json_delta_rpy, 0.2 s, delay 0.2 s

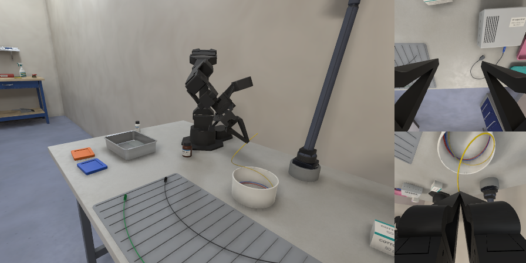R 285 -72 182, -46 54 -70, -68 -72 -10, 0. L 334 331 231, 5 5 -100, 5 100 5, 66. Camera 760 235 373, -65 -69 -30, -73 68 3

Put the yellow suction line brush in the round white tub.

{"right": {"position": {"x": 6.8, "y": 12.9, "z": -16.7}, "rotation": {"roll": -0.8, "pitch": 2.6, "yaw": -0.5}}}
